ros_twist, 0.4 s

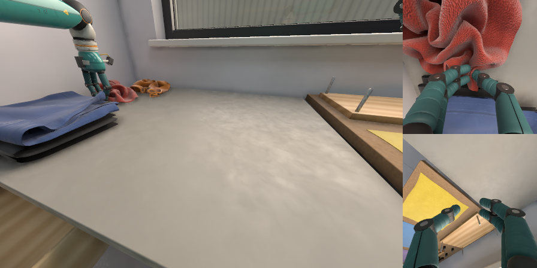R 433 -193 1014, 24 -4 -97, 70 70 14, 35, tips 0 -26 145, 12 26 147, -12 25 147. L 595 518 834, 0 7 -100, -13 -99 -7, 1, tips 0 11 146, 12 -7 146, -12 -7 147. Base. Head 14 32. Camera 189 22 978, 83 21 -52, 25 -97 0

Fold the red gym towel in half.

right_twist: {linear: {x: 0.000, y: 0.000, z: 0.000}, angular: {x: 0.00, y: 0.00, z: 0.00}}
right_gripper: {position: 0.034}
right_thumb: {thumb_x: 0.000, thumb_y: 0.000, thumb_z: 0.000}
right_index: {index_x: 0.000, index_y: 0.000, index_z: 0.000}
right_middle: {middle_x: 0.000, middle_y: 0.000, middle_z: 0.000}
left_twist: {linear: {x: 0.019, y: -0.027, z: 0.115}, angular: {x: 0.00, y: 0.00, z: -0.02}}
left_gripper: {position: 0.000}
left_thumb: {thumb_x: 0.000, thumb_y: 0.000, thumb_z: 0.000}
left_index: {index_x: 0.000, index_y: 0.000, index_z: 0.000}
left_middle: {middle_x: 0.000, middle_y: 0.000, middle_z: 0.000}
cmd_vel: {linear: {x: 0.000, y: 0.000}, angular: {z: 0.000}}
head: {pan: 0.00, tilt: 0.00}
